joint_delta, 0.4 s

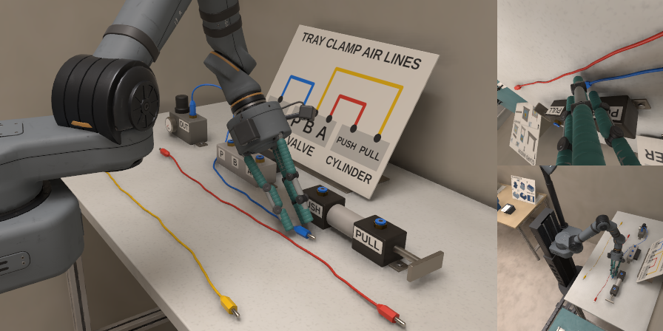R joints 12 -44 44 116 -63 58 -130, 524 -34 880, 8 -61 -79, -10 78 -61, 28. Torso joints 758. Camera -8 -689 1334, 51 77 -39, 84 -55 0

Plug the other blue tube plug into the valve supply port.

R509497516500490484518500
